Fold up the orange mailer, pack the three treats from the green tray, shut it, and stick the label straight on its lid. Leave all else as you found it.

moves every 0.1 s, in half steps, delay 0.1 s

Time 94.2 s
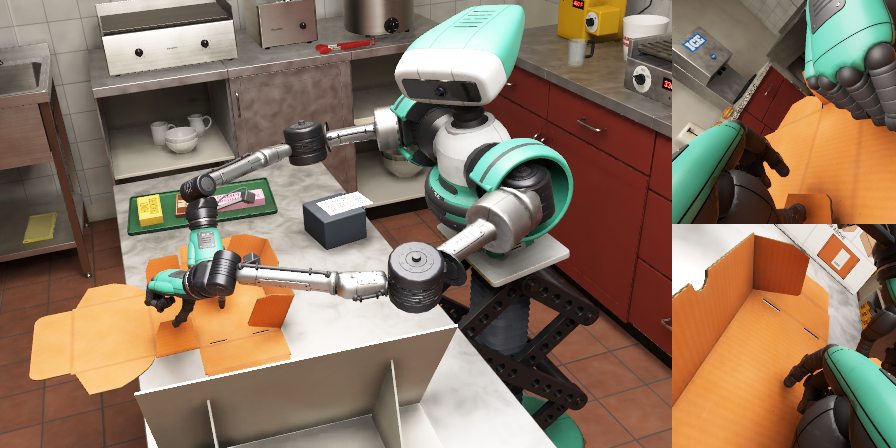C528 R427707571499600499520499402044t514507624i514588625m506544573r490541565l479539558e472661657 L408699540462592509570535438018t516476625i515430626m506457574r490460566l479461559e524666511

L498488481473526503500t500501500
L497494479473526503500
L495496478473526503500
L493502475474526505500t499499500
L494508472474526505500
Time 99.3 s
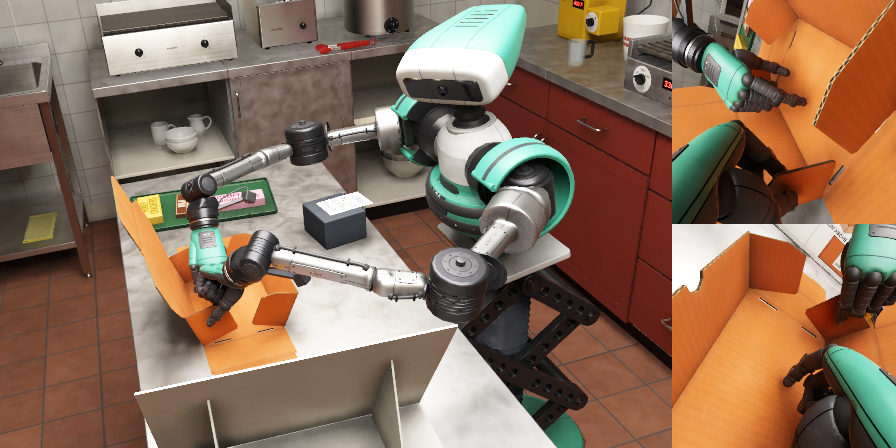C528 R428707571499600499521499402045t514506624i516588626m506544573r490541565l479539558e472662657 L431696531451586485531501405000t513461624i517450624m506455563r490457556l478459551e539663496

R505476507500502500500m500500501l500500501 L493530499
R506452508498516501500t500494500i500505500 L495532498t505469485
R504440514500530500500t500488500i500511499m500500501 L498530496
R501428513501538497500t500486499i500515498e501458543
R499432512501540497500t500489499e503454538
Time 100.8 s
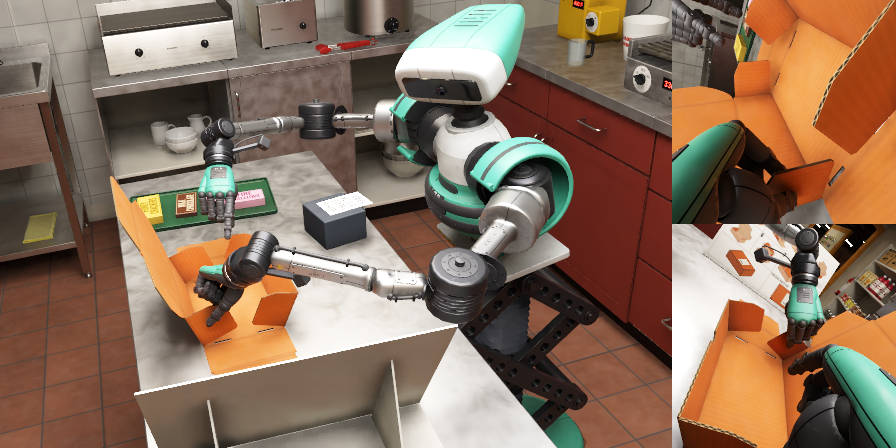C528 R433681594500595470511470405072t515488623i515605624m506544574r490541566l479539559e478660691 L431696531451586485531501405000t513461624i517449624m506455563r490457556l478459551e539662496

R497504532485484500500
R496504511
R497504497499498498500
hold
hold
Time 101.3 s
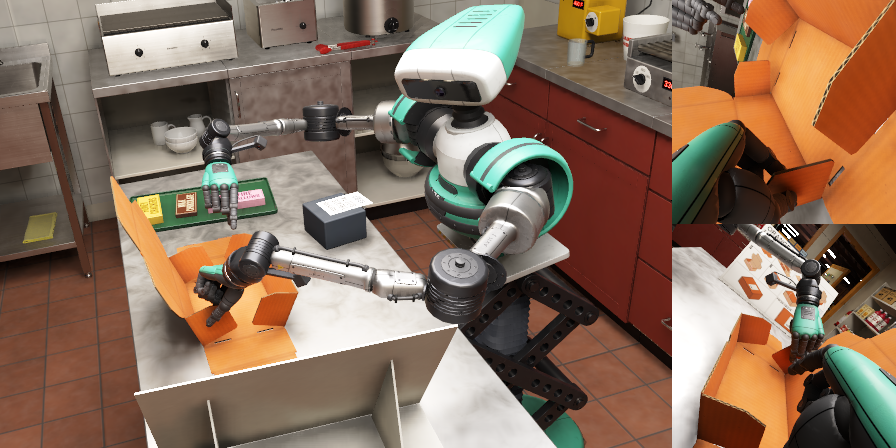C528 R433681599503592461521462410072t515488623i515605624m506544574r490541566l479539559e481663696 L431696531451586485531501405000t512461624i517449624m506455563r490457556l478459551e539663496

hold
hold
R493504499
R492506497
R491508495
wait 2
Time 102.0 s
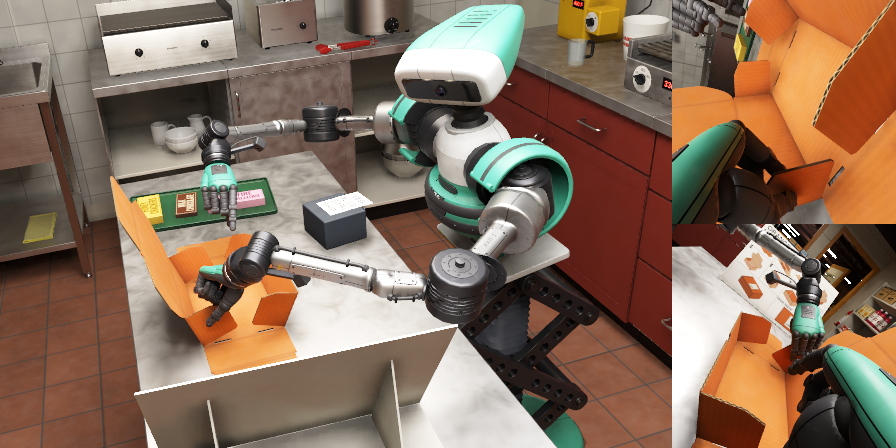C528 R432682599503592461521462410072t515488623i515605624m506544574r490541566l479539559e481663695 L431696531451586485531501405000t512461624i517449624m506455563r490457556l478459551e539663496

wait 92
Rt505503501i500503499m500500501
Rt534524502i502513494m499499515r500499507l500500501
Rt557554489i506522488m497528546r498507532l500500514
Rt554580469i509528481m497581545r494547553l492522540
Rt516589453i509525480m499602515r491592534l481564537
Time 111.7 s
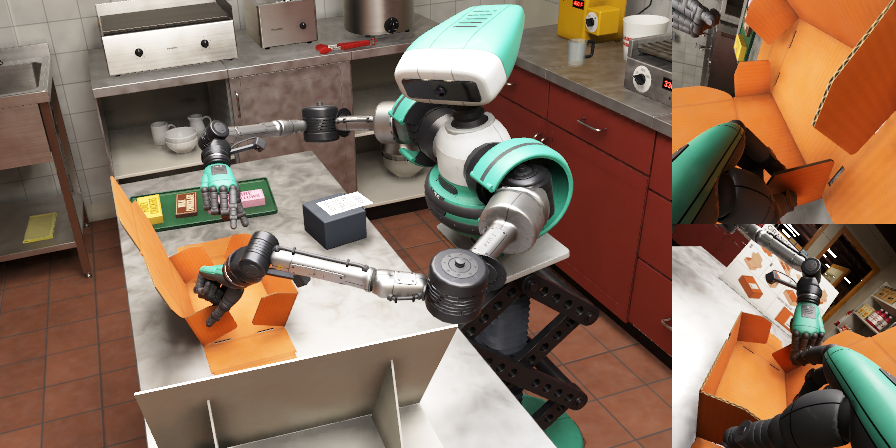C528 R432682599503592461521462410051t561521621i519622616m505553608r490541586l479538568e481663695 L431696531451586485531501405000t512461624i517449624m506455563r490457556l478459551e539663496

Rt486567461i506515487m501578487r493591504l480580511
Ri503507493r499560478l486559490
Rt489512492i501503496m500511491l495527483
Rt493505498m500507493r501509491l501509492
Rm500506494 L499532498
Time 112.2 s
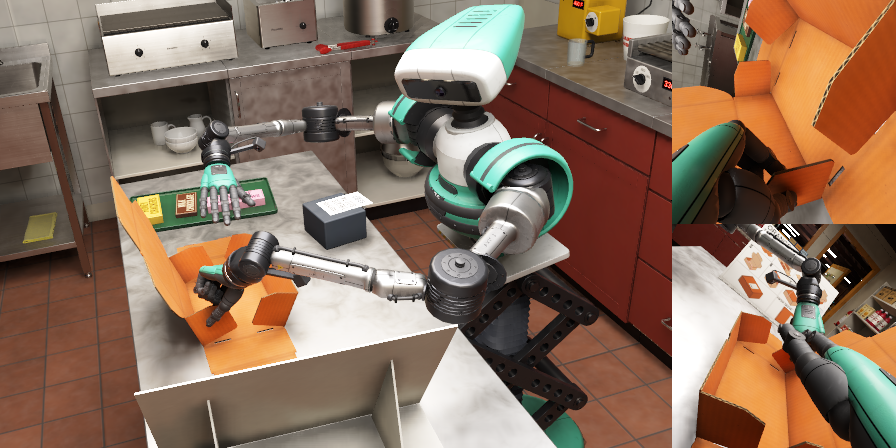C528 R432682599503592461521462410029t560602575i527642598m504649607r482642600l458620588e481663695 L431696531451586485531501405000t512461624i517449624m506455563r490457556l478459551e539663496

L504532500
L510530502
L512530501
L510526502
hold
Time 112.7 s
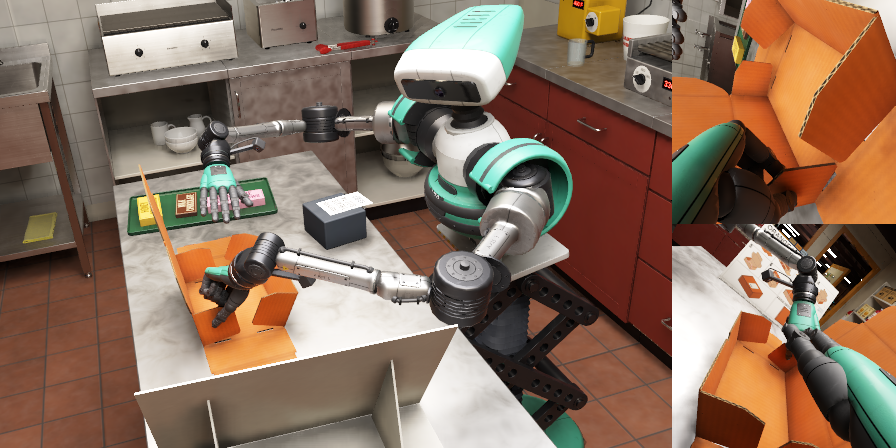C528 R432682599503592462521462410030t556604575i527643597m504654602r482645597l460623585e481663695 L434698532451586485530501405000t512461624i517449624m506455563r490457556l478459551e541663495

hold
hold
R504534498492498497500 L497520499
R509568496482496495500 L497522499
R511586495477496493500 L496524500
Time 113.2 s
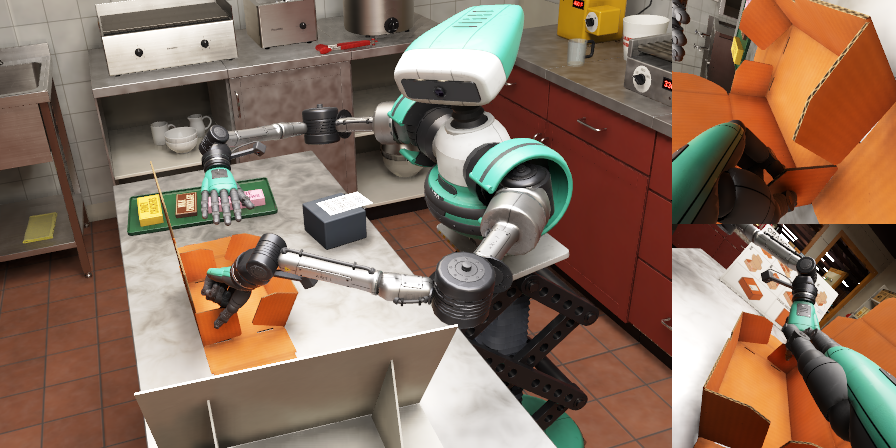C528 R433686599505591458521458412030t556604575i527643597m504654602r482645597l460623585e481664695 L435698532452586485530501405000t512461624i517449624m506455563r490457556l478459551e542663494

R508582494477496493500e515548504 L495524498
R505570496484496494500 L495526498
R499554494
R488536492498500496500 L494526496
R477524488500500496500 L494528496
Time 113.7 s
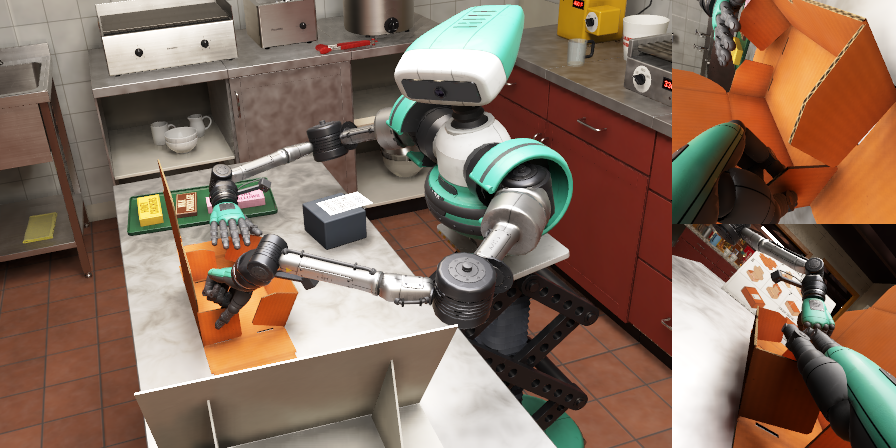C528 R435703597510584446522445419030t556604575i527643597m504654602r482645597l460623585e484676696 L435699532451586485530501405000t513461624i517449624m506455563r490457556l478459551e542664494

R471516484503500492500 L494528496
R469516483506500489500
R469520483508500483500 L494528496
R471522484508500479500
R482516488506500484500 L495530498
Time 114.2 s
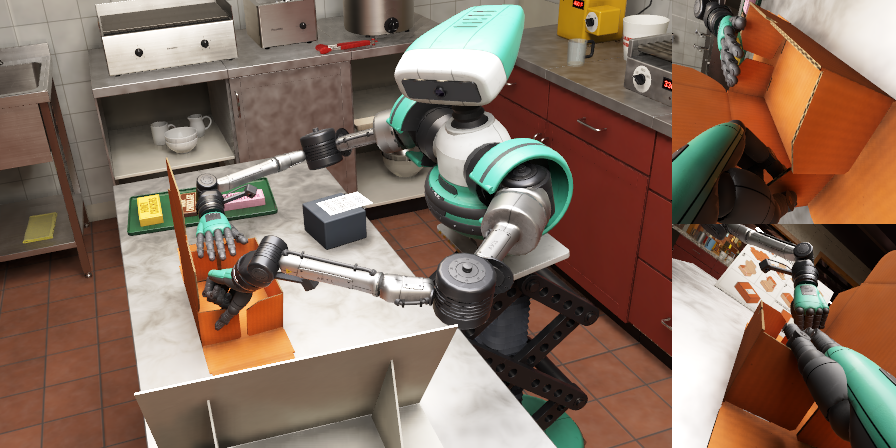C528 R429706594519584449516446417029t556604574i527643597m504654602r482645597l460623585e480677686 L435699532451586485530501405000t512461624i517449624m506455563r490457556l478459551e542664494

hold
R495506498
Rt499500500
hold
R495512498 L494530496
R495518498l499500500
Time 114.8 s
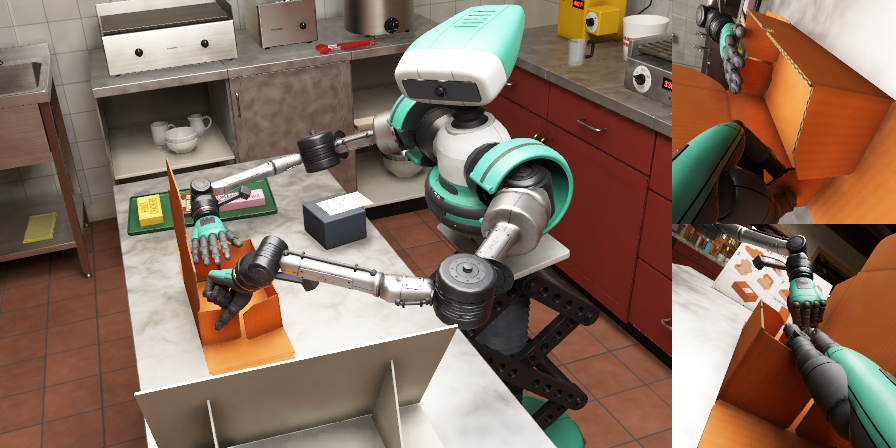C528 R428707593523584450513446417029t555604574i527643597m504654602r482645597l461623585e478677681 L435699532451586485531501405000t512461623i517449624m506455563r490457556l478459551e542664494

R497522497t499500501
R498526495
R499530492 L494532496
R499534492t500499503
R499536494t500498503
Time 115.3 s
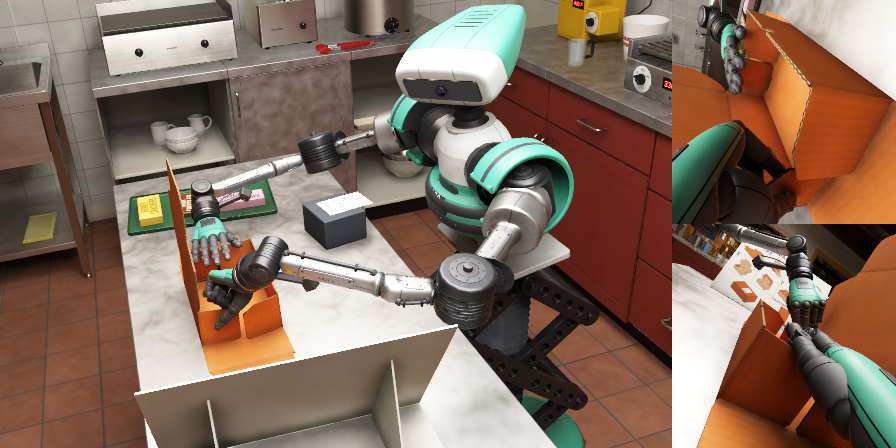C528 R428708592522583449513445417028t555605572i527643597m504654602r482645597l460624584e479678681 L435699532451586485530501405000t512461623i517449624m506455563r490457556l478459551e542664494

R499538494t500498504l499498502 L492532497
Rt497499504
Rt494500505l499497503 L492534497
Rt496499504
hold
Rt500497504l500498502 L492508497500500500500
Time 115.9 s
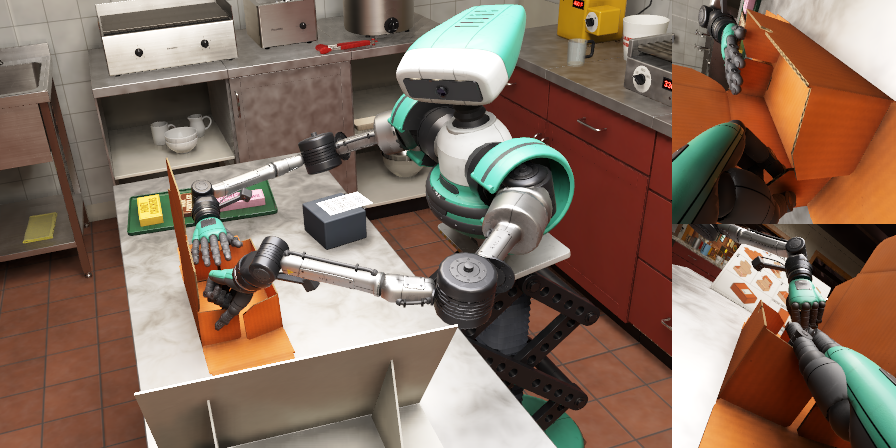C528 R428708592522583448513445418028t554606572i527643597m504654602r482645597l460623585e479678681 L435699532451586485531501405000t511460623i517449624m506455563r490457556l478459551e542665494

R497538493t501496505 L494508496
R499540494t501496506l500498503 L496512495t505477490i504521489
Rt502496507l499497503 L498512496499502498500t501492497i501507497
R501540497t503495507l499497503 Lt499500500i500499500
Rt500496507l499498502 Lt500501500i500499500
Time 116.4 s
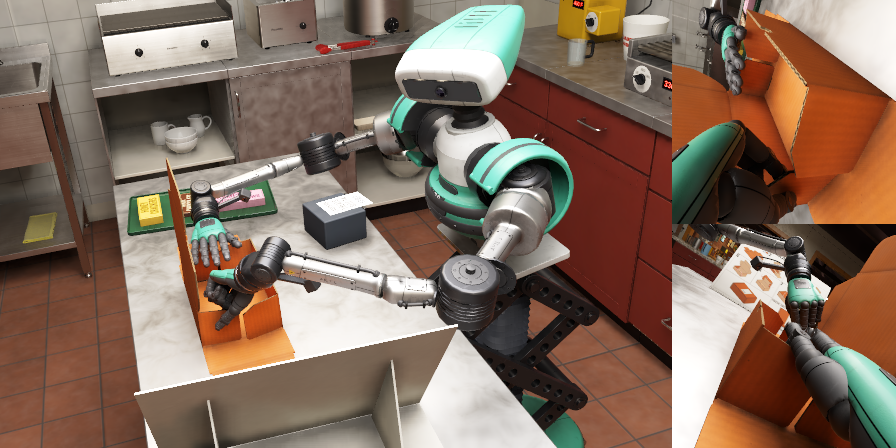C528 R428708592523583448514445418029t556605573i527643597m504654602r482645597l461622586e479678680 L435699532450585485530501405000t511461624i517448624m506455563r490457556l478459551e543665494

Rl499498502 Lt500502500i500498500
L493508499t501502500i500498500
Rt498497507l499498502 Lt501505500i499494500m500500502r500501501l500501501
Lt503508500i499490500m500502507r500501502l501502503
Lm500501506r500502506l501502505
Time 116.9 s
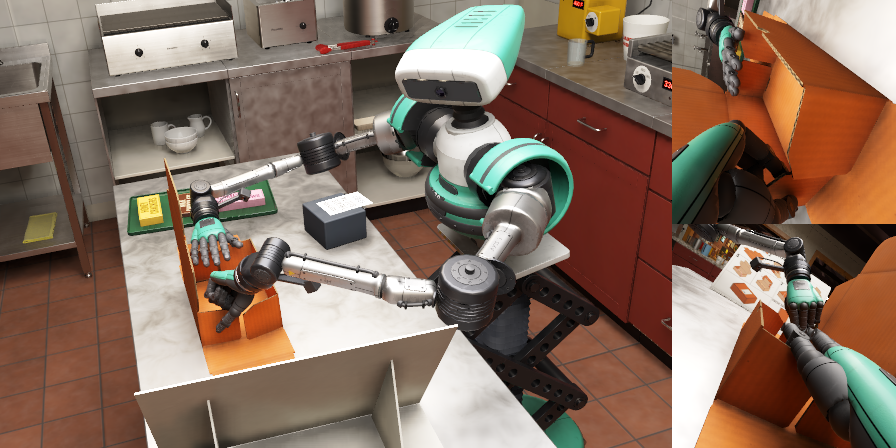C528 R428708592523583449513445418030t558603574i527643597m504654602r482645597l460621587e478678680 L435700532450585485530500405002t512466624i516444625m506455563r490458556l478459552e543665494

Rt499497505 Lt503504501i499494501m500501510r500501504l500501503
R499542494t499497505l500500501 L494504496m500500509l500500502
Rt499496506 L502478495501498497500m499499509r500502503l500500502
Rt499496506l499500501 L510454493503496497500m499499509
Rl499499501 L513450490507488490500m500500503r500501503
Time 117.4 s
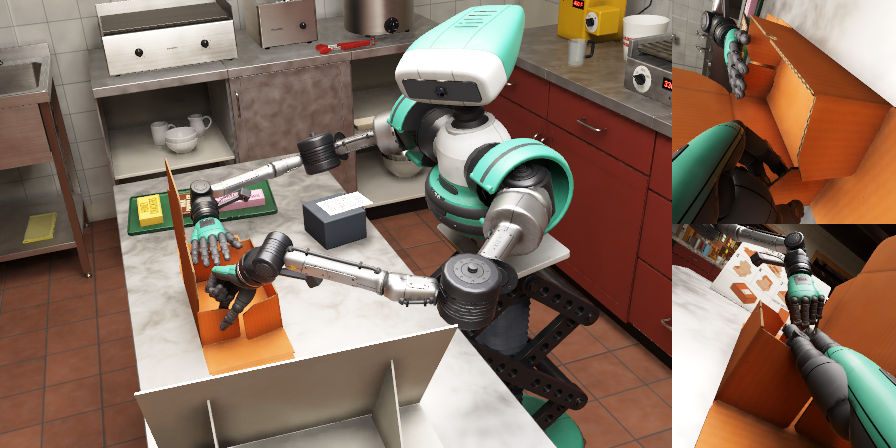C528 R428708592523583449514445418030t555603575i527643597m504654602r482645597l461623585e478678680 L437696532451586485531501405011t515471625i515436626m506456575r490460562l478461556e544664493

Rt498497505 L512464484513478485500m500501499l501500502
Rt498498505l499496504 L511480475516472482500r500499501
Rl499495505 L509490472518472481500r500499501
Rl498499501 L508494473516472482500m500500498r500499501l500500501e510484493
R499542498t500498502 L508494473516472482500r500499501l500500501
